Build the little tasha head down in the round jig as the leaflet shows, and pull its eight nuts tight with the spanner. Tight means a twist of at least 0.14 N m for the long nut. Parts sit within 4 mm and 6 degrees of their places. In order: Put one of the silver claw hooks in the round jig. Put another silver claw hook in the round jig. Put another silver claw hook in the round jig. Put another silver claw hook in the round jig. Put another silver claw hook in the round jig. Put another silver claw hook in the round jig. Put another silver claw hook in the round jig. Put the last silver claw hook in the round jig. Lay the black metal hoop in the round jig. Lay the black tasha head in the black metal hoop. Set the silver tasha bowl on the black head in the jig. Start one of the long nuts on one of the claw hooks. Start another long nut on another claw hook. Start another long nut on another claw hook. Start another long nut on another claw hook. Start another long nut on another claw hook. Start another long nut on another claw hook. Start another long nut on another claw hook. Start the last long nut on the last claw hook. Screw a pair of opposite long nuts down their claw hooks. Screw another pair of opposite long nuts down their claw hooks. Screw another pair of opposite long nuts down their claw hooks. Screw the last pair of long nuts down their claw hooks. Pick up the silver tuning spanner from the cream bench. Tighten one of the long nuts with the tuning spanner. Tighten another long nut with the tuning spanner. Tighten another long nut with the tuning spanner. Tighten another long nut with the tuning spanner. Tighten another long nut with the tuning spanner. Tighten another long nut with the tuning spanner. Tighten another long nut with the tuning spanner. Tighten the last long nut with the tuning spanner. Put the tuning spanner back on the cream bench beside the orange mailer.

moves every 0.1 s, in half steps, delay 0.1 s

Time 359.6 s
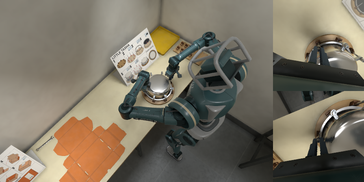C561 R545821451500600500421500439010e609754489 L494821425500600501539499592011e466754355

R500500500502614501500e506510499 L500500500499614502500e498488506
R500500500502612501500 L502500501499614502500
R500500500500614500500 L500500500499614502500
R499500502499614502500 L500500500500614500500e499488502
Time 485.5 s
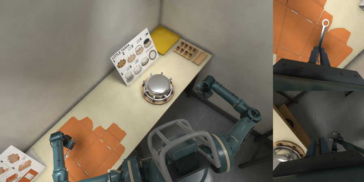C561 R591806397500600500554500416018e641757340 L367811318500600500410500543012e395744249

B477539474
B477539474
B477538475
B478537475
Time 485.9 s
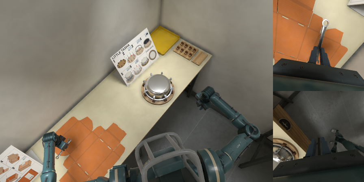C561 R587806378500600500547500412018e631757317 L356811317500600500414500551012e379744247

B478537475
B479536476
B480534478
B480533478
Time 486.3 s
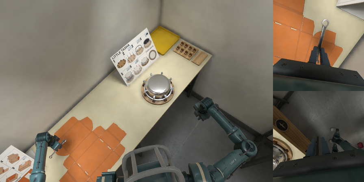C561 R581806360500600500540500408018e621757296 L347811317500600500418500557012e364744245

B481532478
B481531479
B482529480
B483528481
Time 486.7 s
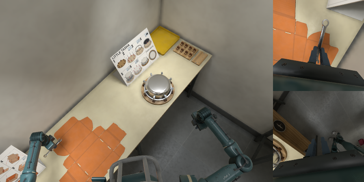C561 R575806345500600500534500406018e610757278 L338811318500600500422500562012e351744245

B484527482
B485525484
B486524484
B487522485
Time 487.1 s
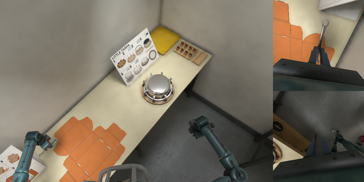C561 R569806333500600500529500404018e601757264 L331811319500600500425500567012e340744245

B488520486
B489518488
B490517489
B491515490
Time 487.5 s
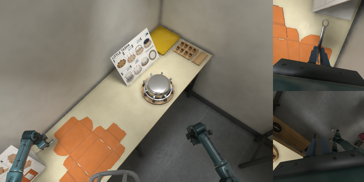C561 R564806324500600500524500403018e593757254 L326811321500600500428500570012e331744247

B492513491
B493511493
B494509494
B496507495
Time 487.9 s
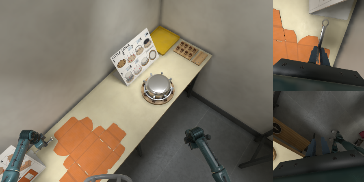C561 R561806318500600500522500402018e587757247 L322811322500600500430500572012e326744247

B497505496
B498503498
hold
hold
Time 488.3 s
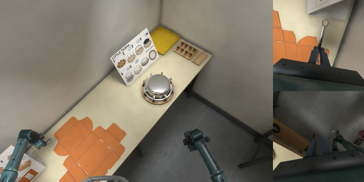C561 R559806316500600500521500402018e585757245 L321811322500600500431500573012e323744248

hold
L487514508
L472530520
L457550532
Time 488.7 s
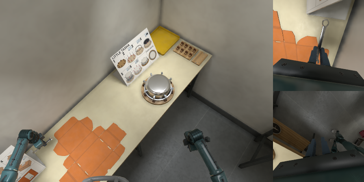C561 R559806316500600500521500402018e585757245 L320812323500600500431500573012e324744249

L447564540503500499500
L451570537
L462570528
L475568520
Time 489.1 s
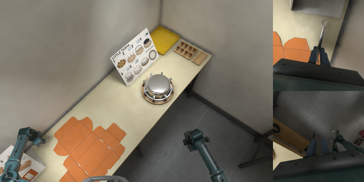C561 R559806316500600500521500402018e585757245 L310825330501600500431501572012e327743262

L486564510
L494552506
L498536503
L499524502
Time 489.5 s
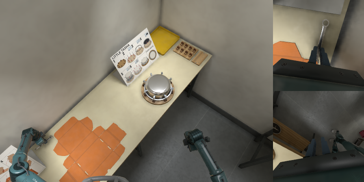C561 R559806316500600500521500402018e585757245 L306839333501600501431500572012e332748272

L500518500
hold
L500502500
hold
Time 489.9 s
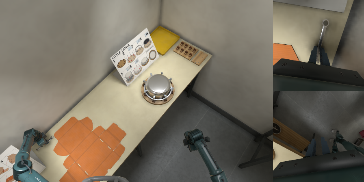C561 R559806316500600500521500402018e585757245 L306843333500600501431500572012e333751274

hold
L500500500500500500516
hold
hold
hold
